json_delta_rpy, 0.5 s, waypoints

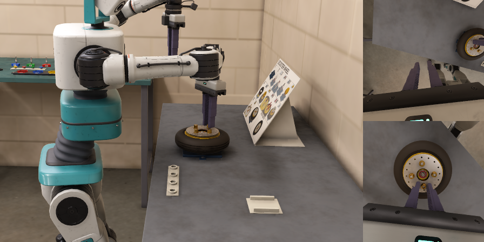R 463 39 950, 0 0 -100, -34 94 0, 22. L 384 335 1150, 0 0 -100, 20 -98 0, 24. Base. Camera -3 -1583 1486, 21 93 -30, 98 -21 2

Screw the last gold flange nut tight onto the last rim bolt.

{"right": {"position": {"x": 0.4, "y": 0.4, "z": -0.9}, "rotation": {"roll": 0.0, "pitch": 0.0, "yaw": 16.5}, "grip": 0.00}, "left": {"position": {"x": 0.5, "y": -0.3, "z": -0.4}}, "base": {"forward": 0.0, "left": 0.1, "turn_left": 0.0}}
